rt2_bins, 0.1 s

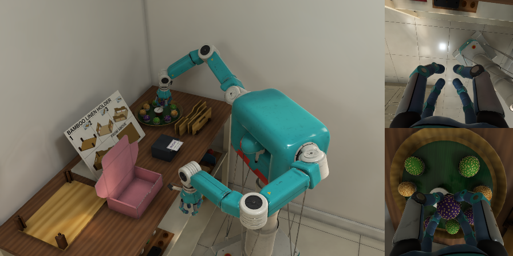R 252 -755 81, 1 -22 -98, 7 97 -22, 30, tips 0 -22 122, 21 0 122, 0 22 122, -21 0 122. L 458 75 98, 0 0 -100, 0 -100 0, 26, tips 0 20 123, 19 0 123, 0 -19 123, -19 0 123. Base. Camera 861 974 1261, -34 -73 -60, -90 43 -2

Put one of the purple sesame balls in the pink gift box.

0 136 145 130 127 126 128 224 128 128 128 128 128 128 128 128 128 128 128 128 128 128 128 128 128 128 202 128 128 128 128 128 128 128 128 128 128 128 128 128 128 128
